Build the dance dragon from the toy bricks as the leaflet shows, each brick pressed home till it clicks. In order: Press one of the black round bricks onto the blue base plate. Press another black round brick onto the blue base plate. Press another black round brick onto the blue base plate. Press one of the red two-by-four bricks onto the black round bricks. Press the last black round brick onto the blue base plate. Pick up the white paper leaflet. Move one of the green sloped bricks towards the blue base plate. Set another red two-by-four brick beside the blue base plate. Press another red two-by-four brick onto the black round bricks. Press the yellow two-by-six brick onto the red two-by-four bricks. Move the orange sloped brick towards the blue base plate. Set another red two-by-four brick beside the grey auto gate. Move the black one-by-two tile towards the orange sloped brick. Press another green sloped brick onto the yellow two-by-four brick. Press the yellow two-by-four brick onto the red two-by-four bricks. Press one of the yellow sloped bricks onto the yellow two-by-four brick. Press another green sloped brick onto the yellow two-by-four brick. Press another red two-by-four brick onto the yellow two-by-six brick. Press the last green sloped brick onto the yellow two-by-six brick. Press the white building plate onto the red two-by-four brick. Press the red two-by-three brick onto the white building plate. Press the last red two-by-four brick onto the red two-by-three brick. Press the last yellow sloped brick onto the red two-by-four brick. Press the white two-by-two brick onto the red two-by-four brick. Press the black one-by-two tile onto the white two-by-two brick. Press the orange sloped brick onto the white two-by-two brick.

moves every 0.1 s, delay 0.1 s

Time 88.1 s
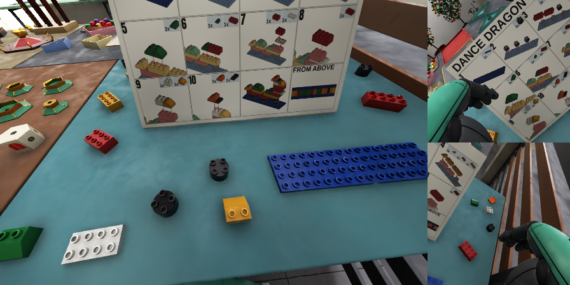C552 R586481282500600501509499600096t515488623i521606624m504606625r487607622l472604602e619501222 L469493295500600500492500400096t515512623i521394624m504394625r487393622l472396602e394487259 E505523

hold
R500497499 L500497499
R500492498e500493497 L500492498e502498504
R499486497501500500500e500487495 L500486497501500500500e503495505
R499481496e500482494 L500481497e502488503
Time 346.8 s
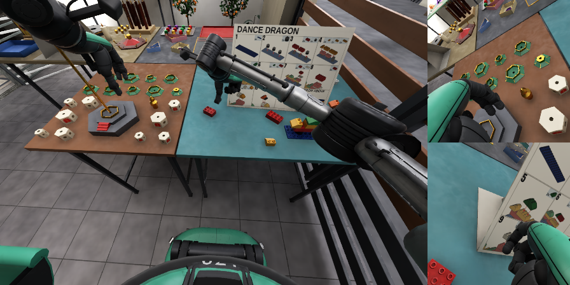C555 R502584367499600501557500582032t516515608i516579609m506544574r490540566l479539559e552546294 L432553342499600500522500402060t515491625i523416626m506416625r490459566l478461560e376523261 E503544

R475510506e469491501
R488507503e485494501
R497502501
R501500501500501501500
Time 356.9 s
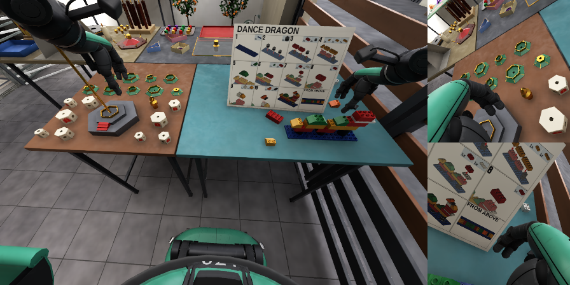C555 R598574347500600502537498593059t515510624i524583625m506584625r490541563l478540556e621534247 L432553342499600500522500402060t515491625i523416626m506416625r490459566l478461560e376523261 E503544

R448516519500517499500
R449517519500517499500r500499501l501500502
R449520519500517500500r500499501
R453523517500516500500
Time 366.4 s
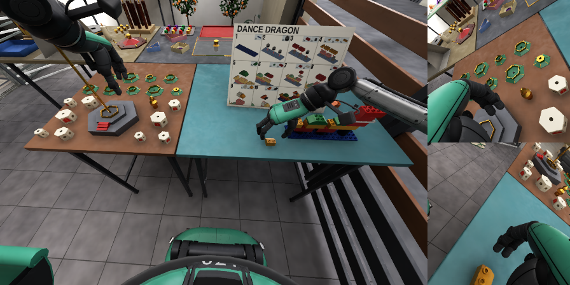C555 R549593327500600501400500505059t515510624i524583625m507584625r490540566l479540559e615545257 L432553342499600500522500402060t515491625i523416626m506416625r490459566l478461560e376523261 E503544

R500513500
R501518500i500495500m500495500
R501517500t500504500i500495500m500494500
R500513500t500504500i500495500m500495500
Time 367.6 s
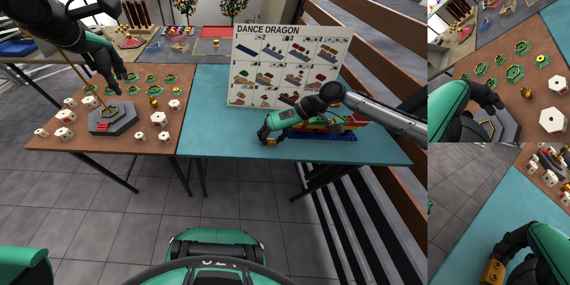C555 R549601328500600501400500505029t515522625i524566626m507566626r490540566l479540559e614548257 L432553342499600500522500402060t515491625i523416626m506416625r490459566l478461560e376523261 E503544

R503477499500501500500t501518496i499492497m499494497r500500498l500500499e505489498
R513475494500507500500t502528492i498487496m499490495r500500497l500500497
R525477489500513500500t503529490i498486495m499488494
R533481486500517500500t503529490i498485495m499487494r500500497l501501498
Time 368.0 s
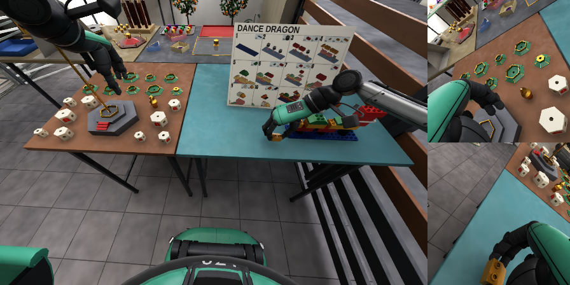C555 R554592325500600501401500514026t515524624i524565625m506565625r490540563l478540557e618542251 L432553342499600500522500402060t515491625i523416626m506416625r490459566l478461560e376523261 E503544

R535483486500518500500r500500497l501501498
R535485486500519500500t503528491l501501498
R534485487500519500500r500500497l500500498
R534486487499519501500
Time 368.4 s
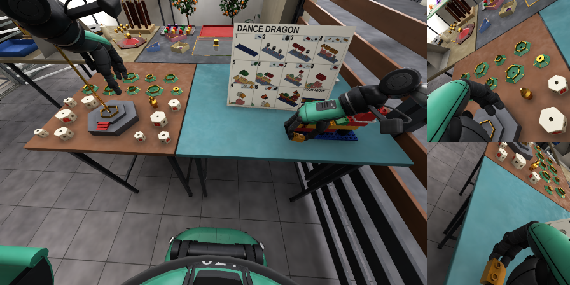C555 R569585319500600502408499540026t515524624i524565625m505565625r490540560l479541554e624533235 L432553342499600500522500402060t515491625i523416626m506416625r490459566l478461560e376523261 E503544

R535486488499519501500r500501497l500500498
R537484491500520500500
R539483495500521499500
R542482499499523500500m500487495r500501499l500501499
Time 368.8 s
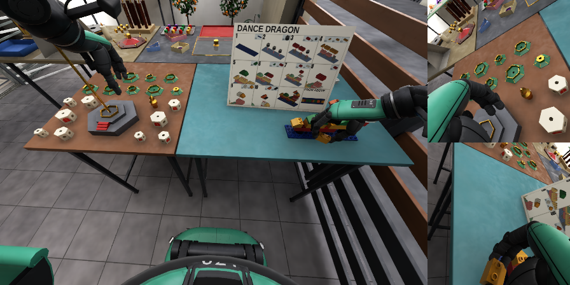C555 R584579315500600502424499565026t515524624i524565625m505565625r490541557l479541552e625524221 L432553342499600500522500402060t515491625i523416626m506416625r490459566l478461560e376523261 E503544

R544481504499526500500
R547480512500528500500
R548479519500528499500r500501499
R548478526500529499500
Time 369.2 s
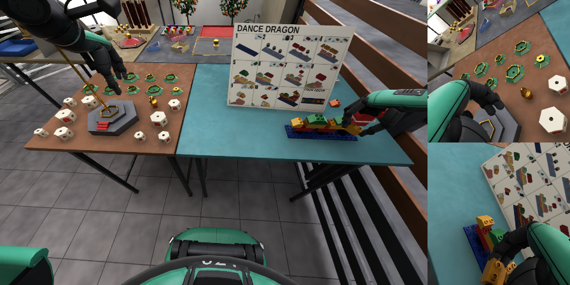C555 R603571319499600501454499589026t515524624i524565625m506565625r490542557l478542551e625520216 L432553342499600500522500402060t515491625i523416626m506416625r490459566l478461560e376523261 E503544

R547479531500529499500
R545481533500529500500
R542484532500527500500
R533492525500521499500
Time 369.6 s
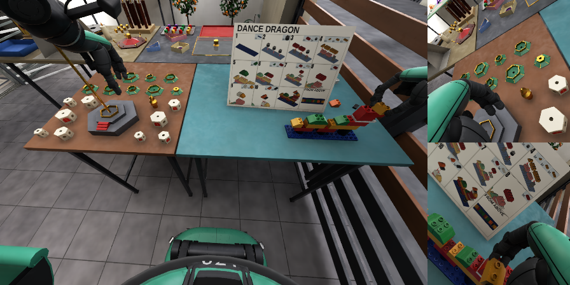C555 R622562332499600501493499600026t515524624i524565625m506565625r490543556l478542551e625525224 L432553342499600500522500402060t515491625i523416626m506416625r490459566l478461560e376523261 E503544

R523499518500515499500
R511501510
hold
R500500500500500499500
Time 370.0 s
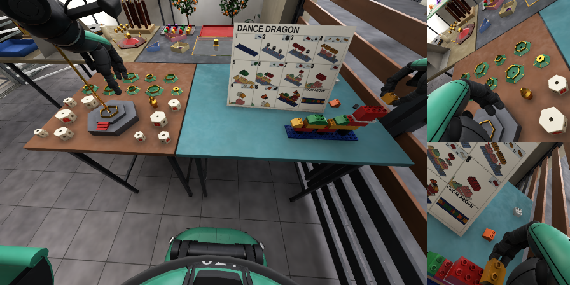C555 R629562337499600502507499600026t515524624i524565625m506565625r490543556l478542551e625528229 L432553342499600500522500402060t515491625i523416626m506416625r490459566l478461560e376523261 E503544

hold
R500502499500500499500
R500508500500501499500
R500515500500502500500
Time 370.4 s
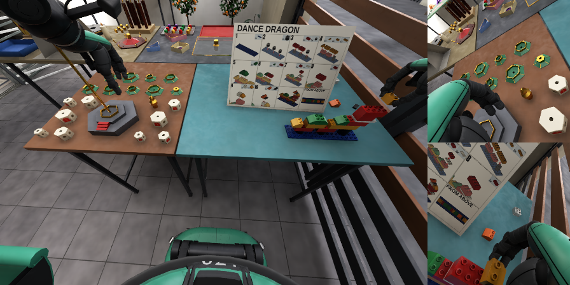C555 R629563337500600501507499600026t515524624i524565625m506565625r490543556l478542551e625527229 L432553342499600500522500402060t515491625i523416626m506416625r490459566l478461560e376523261 E503544

R500516500
R500514500500501500500
R500511500
R500509500
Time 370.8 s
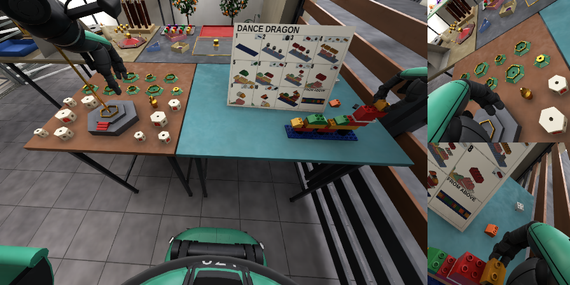C555 R629569337500600502509498600026t515524624i524565625m506565625r490543556l478542551e625528228 L432553342499600500522500402060t515491625i523416626m506416625r490459566l478461560e376523261 E503544

R500509499500500500500
R500510500
hold
R499510499
hold
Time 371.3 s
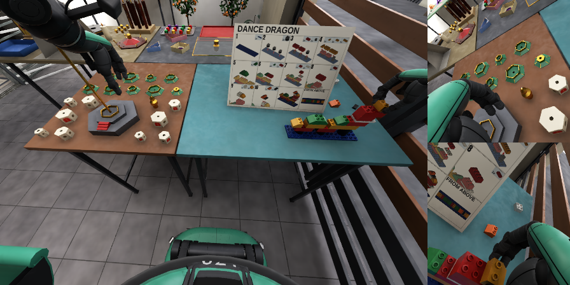C555 R629569337500600503509497600026t514524624i524565625m506565625r490543556l478542551e626528228 L432553342499600500522500402060t515491625i523416626m506416625r490459566l478461560e376523262 E503544

hold
hold
R499510499
Rt505529490i497484495
R499511499
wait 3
R500506500
R500502500
R500500500
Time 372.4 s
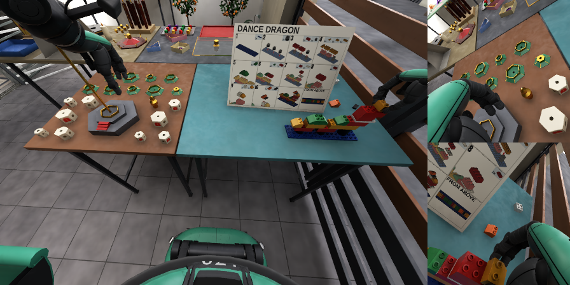C555 R629569337500600502509498600026t515525624i523565625m506565625r490543556l478542551e626528228 L432553342499600500522500402060t515491625i523416626m506416625r490459566l478461560e376523262 E503544

R500498500
hold
hold
Rt502528491
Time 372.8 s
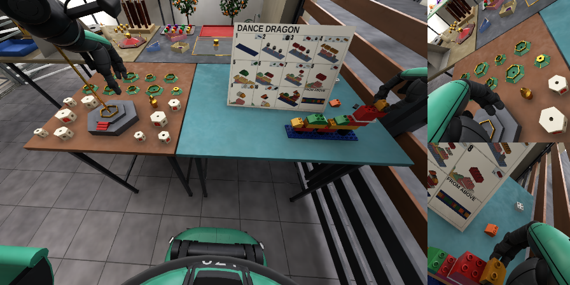C555 R629568337500600502509498600026t516525624i523565625m506565625r490543556l478542551e625528228 L432553342499600500522500402060t515491625i523416626m506416625r490459566l478461560e376523261 E503544

hold
hold
R499500500500498500500
R499500500500497500500
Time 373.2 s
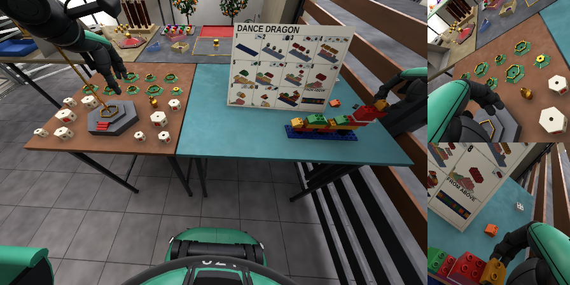C555 R629568337500600502508498600026t515524624i523565625m506565625r490543556l478542551e625528228 L432553342499600500522500402060t515491625i523416626m506416625r490459566l478461560e376523261 E503544

R500502500500497500500
R500504500
R500506500
R500508499
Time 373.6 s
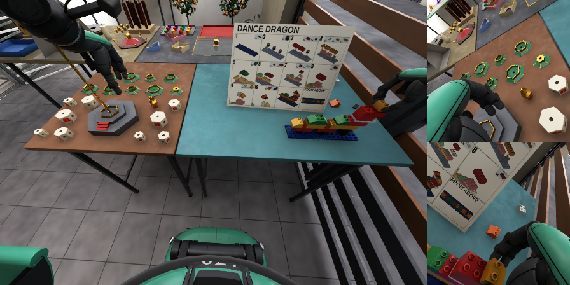C555 R628569337500600502505498600026t515524624i523565625m506565625r490543556l478542551e625528228 L432553342499600500522500402060t515491625i523416626m506416625r490459566l478461560e376523261 E503544

R500509499
R500509499
R500508499
R500509499
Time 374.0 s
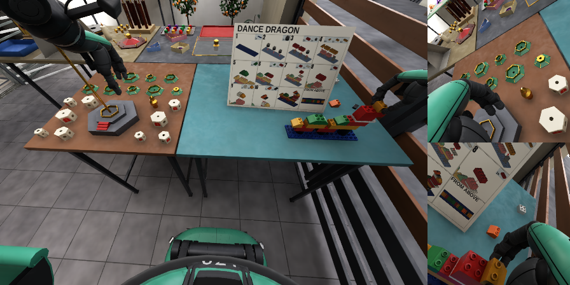C555 R629570337500600503506497600026t515524624i523565625m506565625r490543556l478542551e626528228 L432553342499600500522500402060t515491625i523416626m506416625r490459566l478461560e376523262 E503544

hold
R499510498
hold
hold
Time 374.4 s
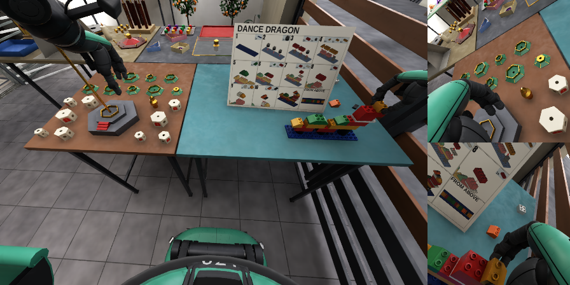C555 R629570337500600503506497600026t515525624i523565625m506565625r490543556l478542551e626528228 L432553342499600500522500402060t515491625i523416626m506416625r490459566l478461560e376523262 E503544

R500511499
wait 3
R500508499t501515497i500492498m500494498
R500505500t500501500i500500501m500499500
R500504500t500499500i500501500m500501500
R500501500t500499500i499501500m500501500
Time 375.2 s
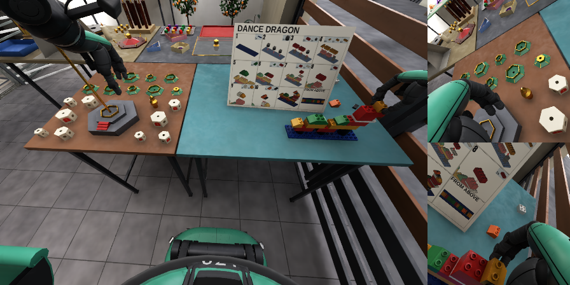C555 R628570337500600502506498600028t514523624i523566626m506566625r490543556l478542551e625528228 L432553342499600500522500402060t515491625i523416626m506416625r490459566l478461560e376523261 E503544

R500489500t500499500i500502500m500502500
R500475500t500498500i500503500m500503500
R501461501t500493500i500509500m500509500r500499502l500499501
R505459503t501488500i500514499m500514500r500498506l501497503
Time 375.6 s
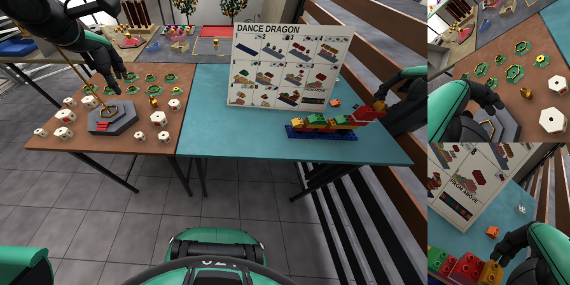C555 R628564337500600502505498600034t514521624i523569626m506569625r490543556l478542551e625528229 L432553342499600500522500402060t515491625i523416626m506416625r490459566l478461560e376523261 E503544

R515480512500499500500i501513499m500513500l501498505
R526507520500498500500
R530528524500497500500t500498500r500500502l500500502
R528537523500497500500r500500502l500500502
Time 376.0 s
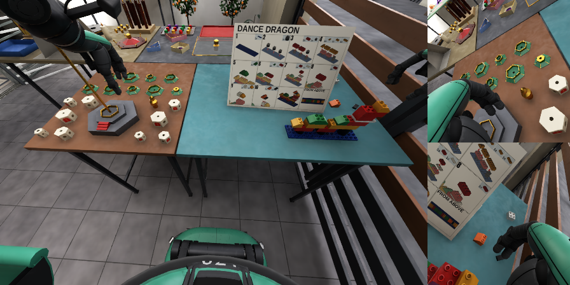C555 R636559342500600502504498600059t515510624i524583625m506583625r490541562l479539556e624532239 L432553342499600500522500402060t515491625i523416626m506416625r490459566l478461560e376523261 E503544

R524542520r500500502
R522544517501498499500r500500502l500500502
R518545513r500500502l500500502
R513543509500499499500
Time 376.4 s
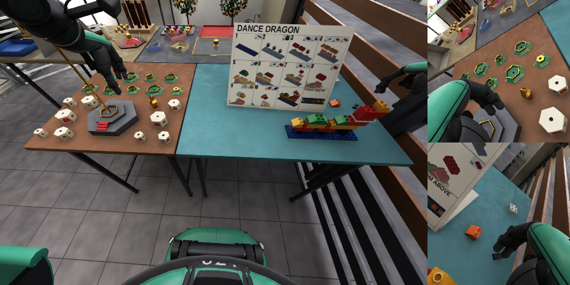C555 R646576350499600502500498600060t515509624i524584625m506584625r490541565l478539558e620539248 L432553342499600500522500402060t515491625i523416626m506416625r490459566l478461560e376523261 E503544

R508536505e494508509
R504527503
R502514501
hold
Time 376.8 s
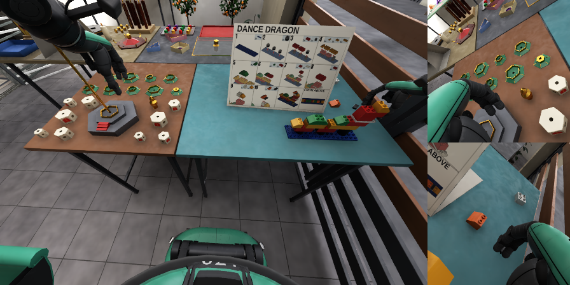C555 R649590353500600501500499600060t515509624i524584625m506584625r490541566l478539559e618542252 L432553342499600500522500402060t515491625i523416626m506416625r490459566l478461560e376523261 E503544

hold
hold
B500500501
B504495505
R499500500 B511485512
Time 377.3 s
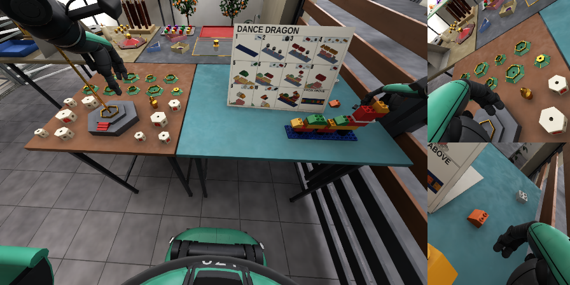C555 R649590353500600502500498600060t515509624i524584625m506584625r490541566l478539559e618542252 L432553342499600500522500402060t515491625i523416626m506416625r490459566l478461560e376523261 E503544

R501502501 B519473521
B527463528
B533456534
B537451538
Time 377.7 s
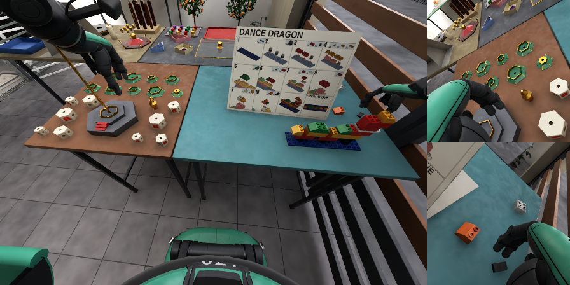C555 R649590353500600502500498600060t515509624i524584625m506584625r490541566l478539559e620542255 L432553342499600500522500402060t515491625i523416626m506416625r490459566l478461560e378523262 E503544

B538449541
B538448541
B536451538
B532457534
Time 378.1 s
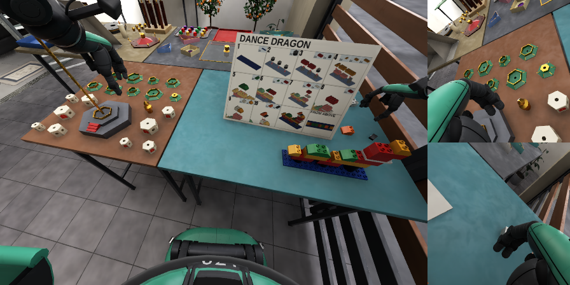C555 R649590353500600502500498600060t515509624i524584625m506584625r490541566l478539559e620542254 L432553342499600500522500402060t515491625i523416626m506416625r490459566l478461560e378523261 E503544

B526465528
B519474520
B511485511
hold
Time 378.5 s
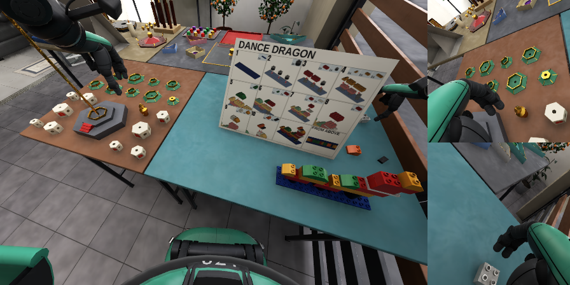C556 R649591353500600501500499600060t515509624i524584625m506584625r490541566l478539559e618542251 L432553342499600499522500402060t515491625i523416626m506416625r490459566l478461560e376523261 E503544

hold
hold
hold
hold
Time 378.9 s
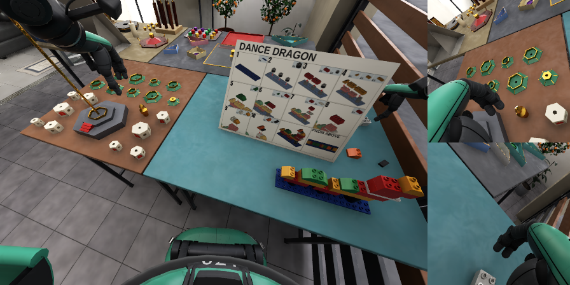C555 R649590353500600502500498600060t515509624i524584625m506584625r490541566l478539559e618542252 L432553342499600500522500402060t515491625i523416626m506416625r490459566l478461560e376523262 E503544

hold
hold
hold
R503508498t500505500i500494500m500495500
